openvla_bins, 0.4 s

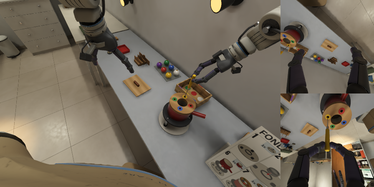R 234 -67 507, -56 44 71, -20 75 -63, 9, tips 0 -13 145, 0 13 146. L -102 -102 436, 8 43 90, -95 -24 20, 126, tips 0 74 146, 0 -74 147. Base. Camera 1465, 0 -63 -77

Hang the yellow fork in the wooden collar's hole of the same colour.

128 131 132 128 128 128 0 128 128 128 128 128 128 128 128 128 128 128 128 255 128 128 128 128 128 128 128 128 128
